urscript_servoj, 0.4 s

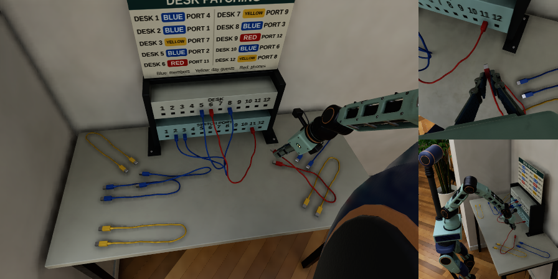R joints 42 37 37 115 -3 20 -55, 545 -14 101, 30 28 -91, 69 -72 1, 13. Torso joints 402. Base. Camera -2 252 820, 64 -1 -77, 1 -100 2
servoj([0.7342, 0.6455, 0.6430, 2.0020, -0.0556, 0.3545, -0.9542])
rq_move(231)
set_torso([0.402])
set_base([0.000, 0.000, 0.0000])

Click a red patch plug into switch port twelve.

servoj([0.4622, 0.5552, 0.4400, 1.9744, 0.0180, 0.2994, -0.6140])
rq_move(243)
set_base([0.000, 0.000, 0.0001])
